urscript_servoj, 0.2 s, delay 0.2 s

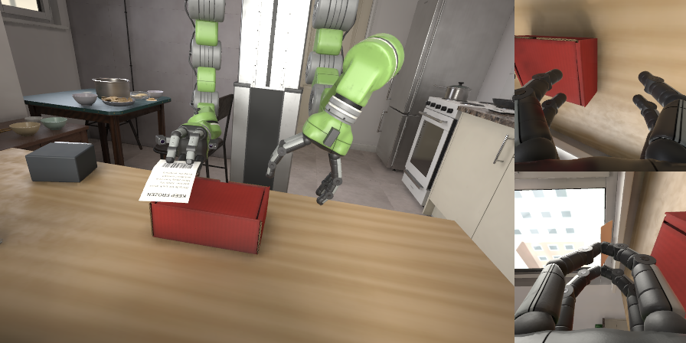R joints -20 -21 16 99 112 12 61, 581 -55 912, 98 19 0, 0 0 -100, 0, tips 18 -3 145, 18 6 146, -18 5 145, -18 -4 145. L joints 8 -3 52 68 134 160 25, 511 165 878, 2 -37 -93, -3 93 -37, 99, tips 18 57 147, 18 -57 147, -18 -57 146, -18 57 147. Torso joints 670. Base. Camera 1007 158 1103, -91 -14 -40, -19 98 9
servoj([-0.3551, -0.3619, 0.2800, 1.7261, 1.9607, 0.2047, 1.0687]) # right
rq_move(255) # right
set_thumb([0.018, -0.003, 0.145]) # right
set_index([0.018, 0.006, 0.146]) # right
set_middle([-0.018, 0.005, 0.145]) # right
set_ring([-0.018, -0.004, 0.145]) # right
servoj([0.1394, -0.0588, 0.9135, 1.1929, 2.3371, 2.7862, 0.4379]) # left
rq_move(56) # left
set_thumb([0.018, 0.057, 0.147]) # left
set_index([0.018, -0.057, 0.147]) # left
set_middle([-0.018, -0.057, 0.146]) # left
set_ring([-0.018, 0.057, 0.147]) # left
set_torso([0.670])
set_base([0.000, 0.000, 0.0000])

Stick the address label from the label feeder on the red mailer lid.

servoj([-0.7584, -0.4854, 0.2769, 1.9249, 1.7216, 0.8730, 0.9630]) # right
set_thumb([0.018, 0.024, 0.127]) # right
set_index([0.018, -0.033, 0.117]) # right
set_middle([-0.018, -0.032, 0.117]) # right
set_ring([-0.018, 0.033, 0.117]) # right
servoj([0.1394, -0.0580, 0.9123, 1.1929, 2.3380, 2.7857, 0.4384]) # left
rq_move(55) # left
set_thumb([0.018, 0.058, 0.147]) # left
set_index([0.018, -0.057, 0.146]) # left
set_middle([-0.018, -0.058, 0.146]) # left
set_base([0.000, 0.000, 0.0001])
